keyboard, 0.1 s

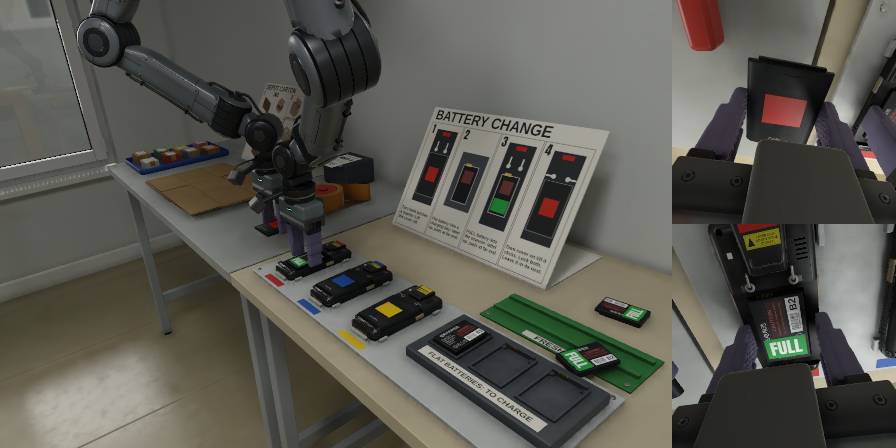R -98 459 917, 0 100 0, 58 0 -81, 57. L -169 431 1034, 0 100 0, 58 0 -82, 66. Base. Camera 489, -3 40 92, 100 8 0

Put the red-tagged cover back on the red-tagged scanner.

R> r8 L> x10
